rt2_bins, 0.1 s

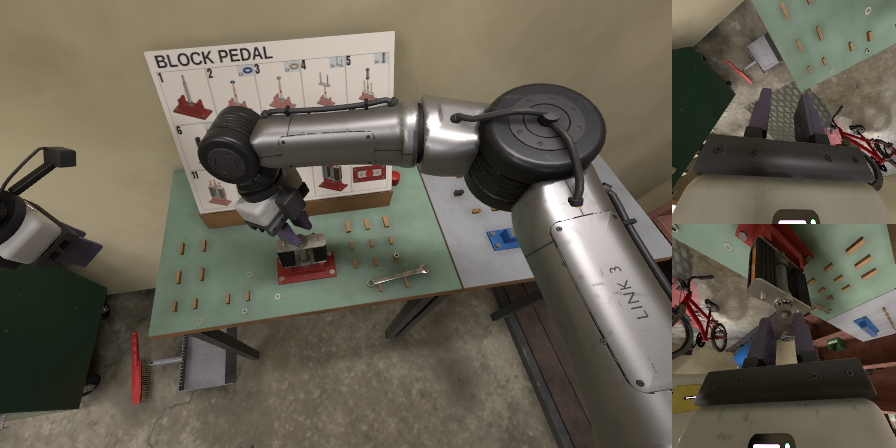R 472 25 170, -23 -29 -93, 78 -62 0, 24. L 470 346 203, 13 -11 -99, -65 -76 0, 31. Base. Head -8 60. Camera 226 -10 604, 49 -7 -87, -14 -99 0

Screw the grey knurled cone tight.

0 128 128 127 131 126 167 190 128 128 128 128 128 128 172 128 128 128 128 128
